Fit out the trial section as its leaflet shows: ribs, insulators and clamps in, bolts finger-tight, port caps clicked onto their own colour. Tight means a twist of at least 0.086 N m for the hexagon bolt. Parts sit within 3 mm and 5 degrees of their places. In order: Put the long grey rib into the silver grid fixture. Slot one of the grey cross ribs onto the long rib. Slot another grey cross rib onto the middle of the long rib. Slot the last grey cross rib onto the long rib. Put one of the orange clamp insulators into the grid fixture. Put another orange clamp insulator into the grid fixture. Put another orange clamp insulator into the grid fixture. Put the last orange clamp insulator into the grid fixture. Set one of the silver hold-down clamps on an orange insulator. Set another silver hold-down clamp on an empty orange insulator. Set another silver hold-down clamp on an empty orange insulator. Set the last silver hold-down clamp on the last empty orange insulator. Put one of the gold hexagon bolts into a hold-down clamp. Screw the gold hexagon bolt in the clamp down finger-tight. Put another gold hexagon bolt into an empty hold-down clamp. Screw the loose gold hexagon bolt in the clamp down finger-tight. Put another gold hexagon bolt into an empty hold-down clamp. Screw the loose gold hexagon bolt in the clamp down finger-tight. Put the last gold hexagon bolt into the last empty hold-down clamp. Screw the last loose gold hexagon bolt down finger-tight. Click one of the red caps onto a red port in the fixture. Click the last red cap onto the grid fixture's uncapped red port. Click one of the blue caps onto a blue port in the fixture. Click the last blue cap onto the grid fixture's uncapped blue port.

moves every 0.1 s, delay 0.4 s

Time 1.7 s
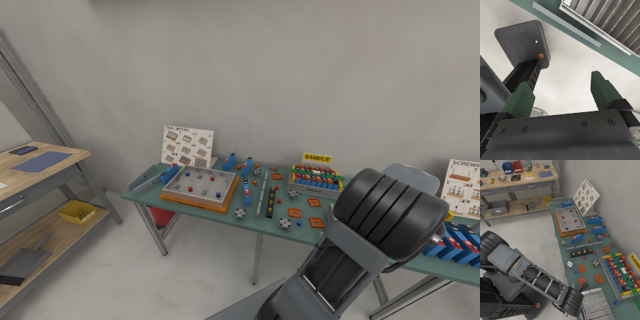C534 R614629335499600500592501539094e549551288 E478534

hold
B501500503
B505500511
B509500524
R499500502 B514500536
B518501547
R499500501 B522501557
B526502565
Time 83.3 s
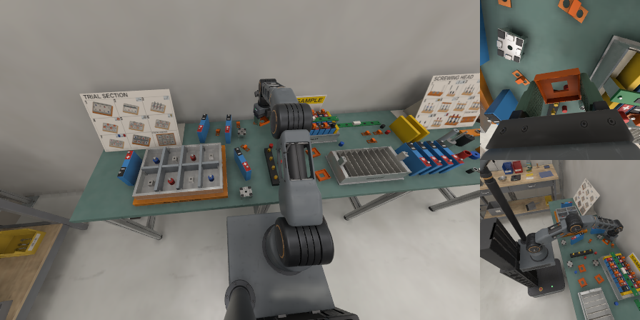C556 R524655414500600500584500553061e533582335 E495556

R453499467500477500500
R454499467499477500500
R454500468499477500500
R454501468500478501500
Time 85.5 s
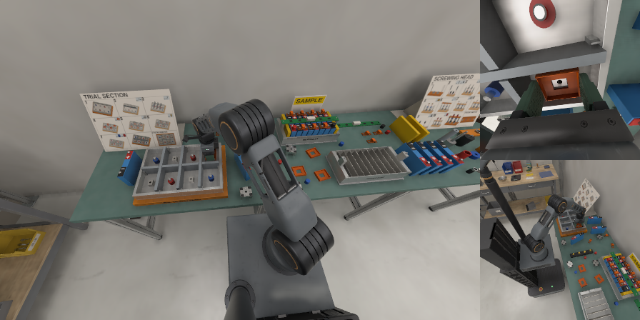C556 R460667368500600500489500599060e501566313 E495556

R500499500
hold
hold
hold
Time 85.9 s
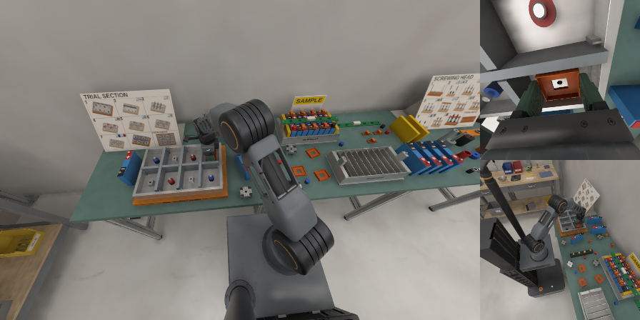C556 R460668368499600499489501599060e501567314 E495556

hold
hold
hold
R500501500
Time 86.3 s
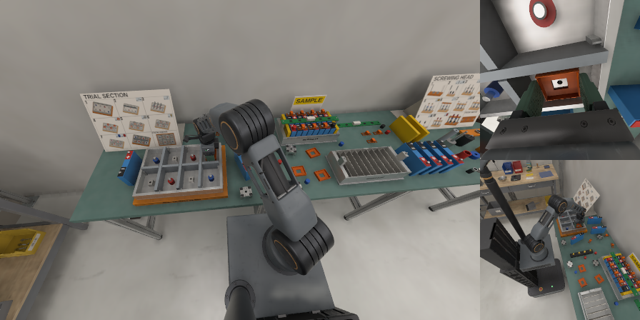C556 R460668368499600499489501599060e501567314 E495556

hold
R500501500
R500501499
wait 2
R500501500
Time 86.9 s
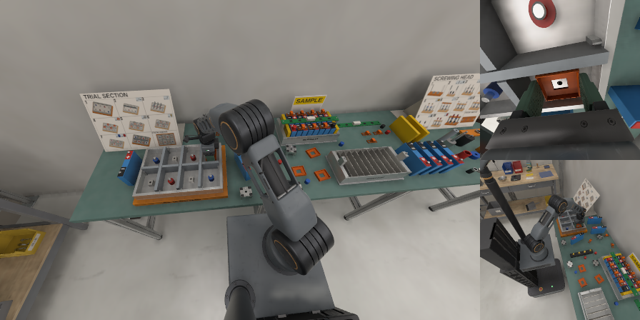C556 R460668368499600499489501599060e501567314 E495556

R500502500
R500504500
R500505500
R500505500
R500505500
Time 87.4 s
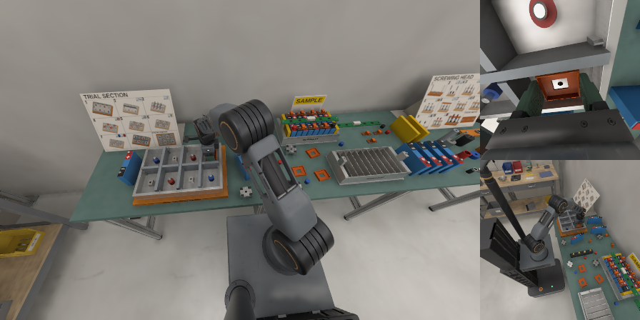C556 R460669367499600499489501599060e501567314 E495556

R500506500
R501506500
R501505500
R500503500
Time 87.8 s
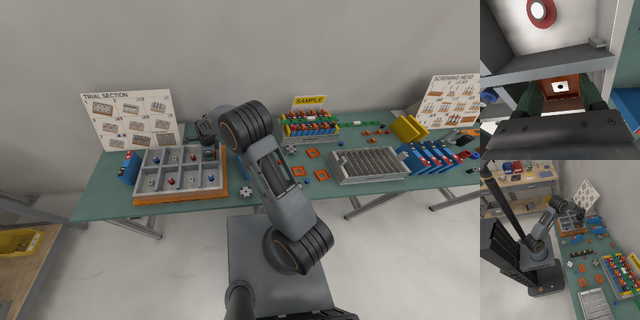C556 R460671367499600499489501599060e501568315 E495556

hold
hold
R500500500
hold
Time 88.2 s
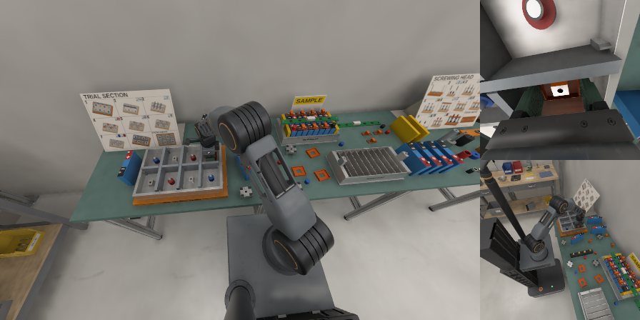C556 R460673367499600499489501599060e500569315 E495556

hold
hold
hold
R500500500500500500510
R500500500500500500509
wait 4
R500496500500500500508
R500487500
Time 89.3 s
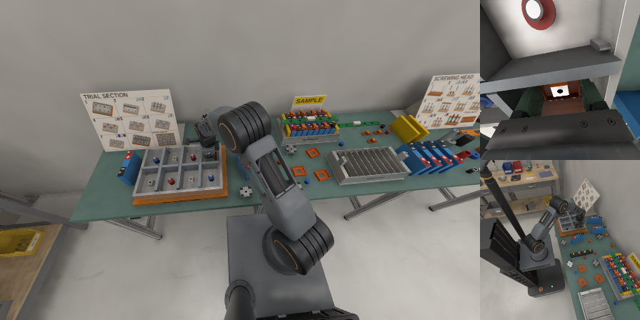C556 R460673368499600499489501599060e500569315 E495556

R502475500
R504462499500501500500
R514459498500505500500
R530465496500512500500
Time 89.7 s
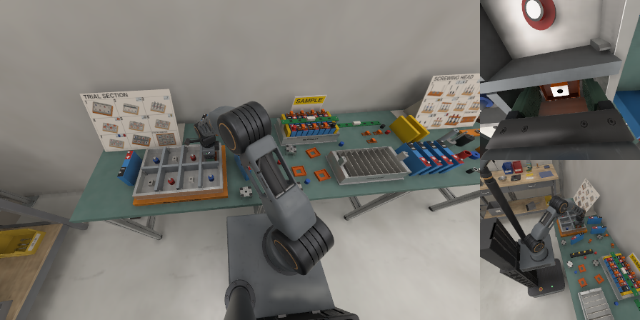C556 R460672368499600499489501599069e500569315 E495556

R544478494500517500500
R551489493500520500500
R553496493500521500500
R554500493500521500500
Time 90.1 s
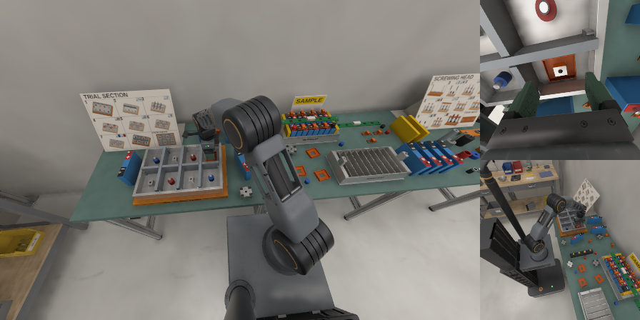C556 R463659367499600499492500600077e505561310 E495556

R554500493500521499500
R554500493499521499500
R554500493499521499500
R554501493500521500500
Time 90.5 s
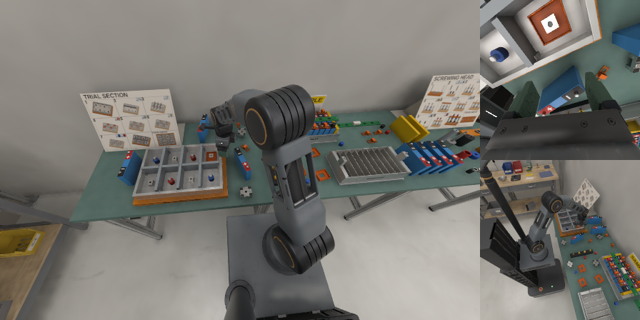C556 R483652365498600500520500598077e516552304 E495556

R554501492500521500500
R554500492500521499500
R554500493500521499500
R554500493500521499500
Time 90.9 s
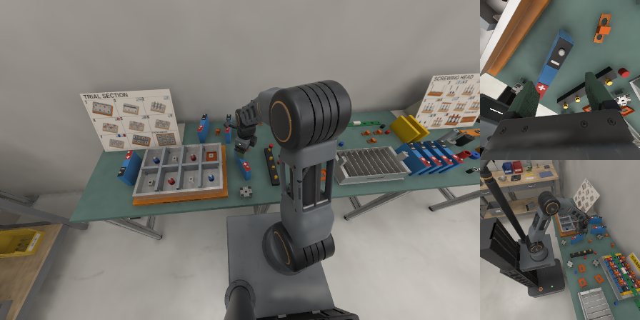C556 R505652362499600500548501588077e526548300 E495556

R554500493500521499500
R554500493500521499500
R554501493499521499500
R555502493500521500500
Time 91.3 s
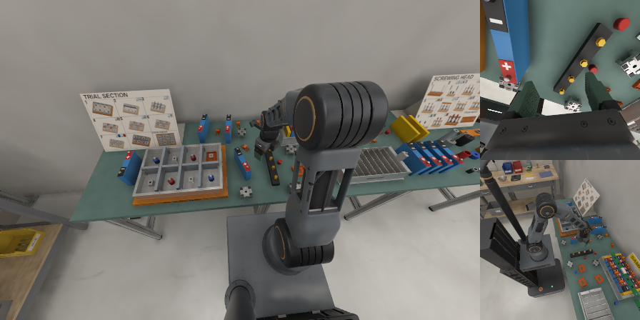C556 R528652359499600500573501569077e534545297 E495556

R553507494500521500500
R550515494500520499500
R539527495499515499500
R524538498500509499500
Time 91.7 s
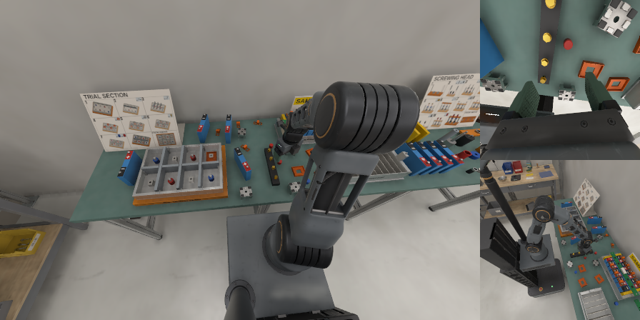C556 R550652356499600500590501544077e542544295 E495556

R510541500500504499500
R502534501
R500522500
R500510500
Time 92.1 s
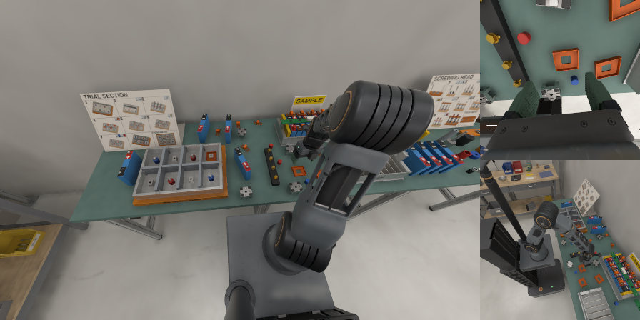C556 R570659354499600500598501518077e550547299 E495556

hold
hold
R499507500
R499514499
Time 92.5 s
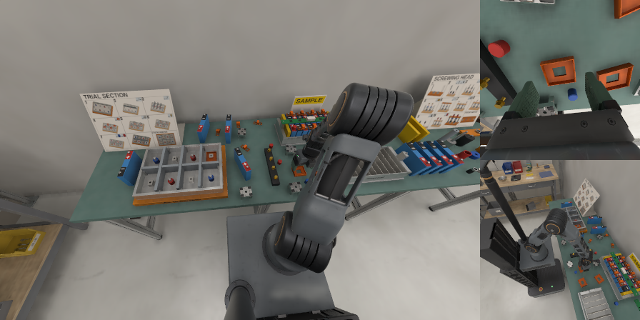C556 R573672353500600500599500514077e555553307 E495556

R499518499
R499518499
R500516500
R500512500
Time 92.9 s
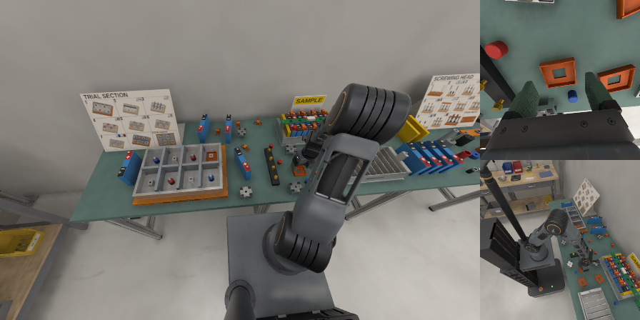C556 R573674354500600500599500514077e555554309 E495556

R500507500
hold
hold
R500499500500500500460
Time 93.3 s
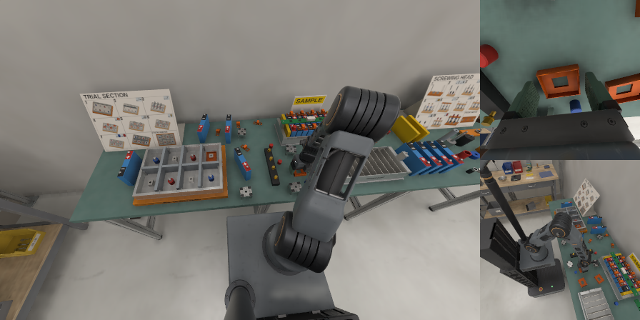C556 R572681353500600500599500514077e557558313 E495556

R500500500500500500460
R500500500500500500460
hold
R500500500500500500460
R500500500500500500460
R500500500500500500490
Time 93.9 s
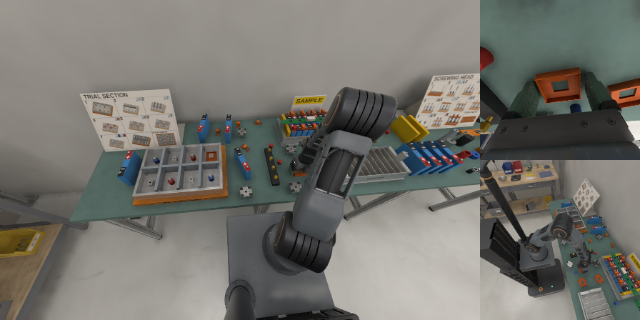C556 R572683353500600500599500514077e557559314 E495556

R500500500500500500490
R500500500500500500490
hold
hold
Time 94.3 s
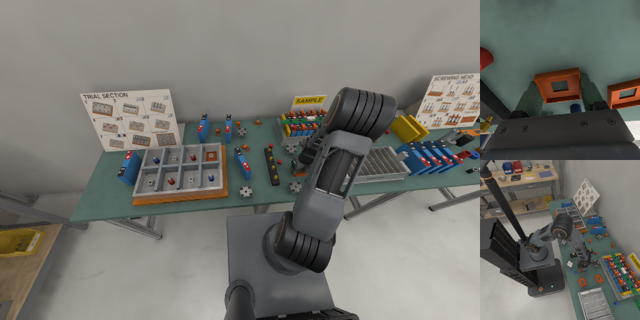C556 R572683353500600500599500514061e557559314 E495556

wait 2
R500489500
R500477500
R500462500
R499453500
R494448499500498500500
R486450498500495500500
R470463496499490500500
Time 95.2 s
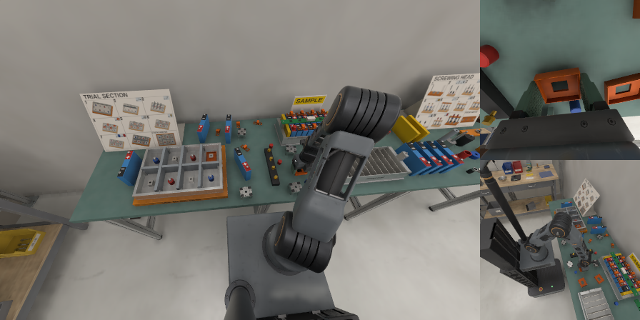C556 R572679353500600500599500514061e556556311 E495556

R455477494499485500500
R446490493500482500500
R444496493500481501500
R444500493500481501500
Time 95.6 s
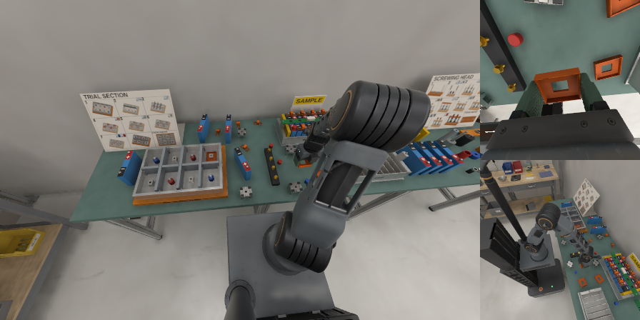C556 R570658353500600501598500517061e550547298 E495556

R443500493500481501500
R443501492500481501500
R443501492500481501500
R443501493499481501500
